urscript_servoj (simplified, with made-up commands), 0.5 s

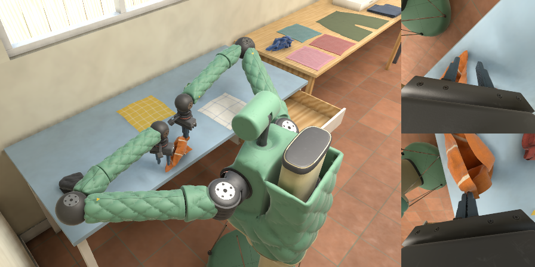R joints 118 35 -103 132 -70 78 0, 506 -35 913, -1 -1 -100, 100 4 -1, 1. L joints 103 52 -94 140 101 -88 25, 493 150 872, -1 -1 -100, 88 47 -1, 39. Torso joints 460. Base. Camera -353 895 2031, 48 -58 -66, -78 -63 -1
right: servoj([2.0631, 0.6168, -1.8058, 2.3091, -1.2298, 1.3611, -0.0071])
right: rq_move(252)
left: servoj([1.8054, 0.9136, -1.6321, 2.4354, 1.7566, -1.5294, 0.4330])
left: rq_move(165)
set_torso([0.460])
set_base([0.000, 0.000, 0.0000])

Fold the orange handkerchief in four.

right: servoj([2.0628, 0.6169, -1.8063, 2.3092, -1.2303, 1.3607, -0.0061])
right: rq_move(255)
left: servoj([1.7304, 0.9620, -1.6177, 2.4794, 1.6475, -1.3919, 0.2834])
left: rq_move(136)
